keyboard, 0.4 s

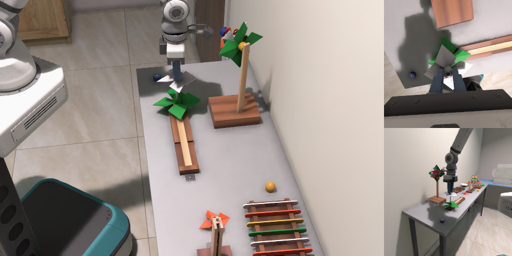R -40 890 1122, 1 100 1, 2 1 -100, 18. Base. Camera 1037, 0 70 71, 100 0 0

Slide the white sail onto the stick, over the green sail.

> f1 s1 x4
